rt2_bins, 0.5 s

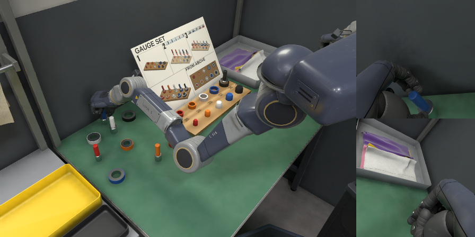R 450 -298 1032, 9 0 -100, 100 -4 9, 0, tips 21 44 80, 17 48 124, 6 43 74, -10 40 66, -22 39 60. L 596 561 898, 24 10 -97, -58 -79 -22, 28, tips 15 -25 124, 24 -68 125, 7 -68 125, -10 -40 66, -21 -39 60. Base. Camera -311 602 1602, 71 -27 -65, -36 -93 0

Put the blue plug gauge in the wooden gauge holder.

0 128 128 128 128 128 128 255 128 128 128 128 128 128 128 128 128 128 128 128 128 128 128 128 129 128 128 128 128 216 128 122 128 128 134 128 128 135 128 128 128 128 128 128 128 128 128 128
